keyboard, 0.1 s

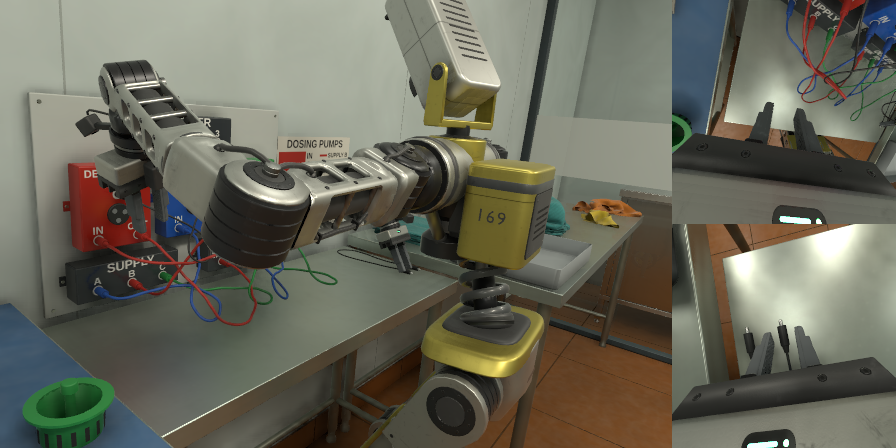R 245 440 1335, 40 86 -31, -60 0 -80, 30. L -272 182 693, -5 92 39, 54 -31 78, 30. Base. Camera 460, 2 24 97, 100 -8 0

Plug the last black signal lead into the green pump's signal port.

R> f1 x30
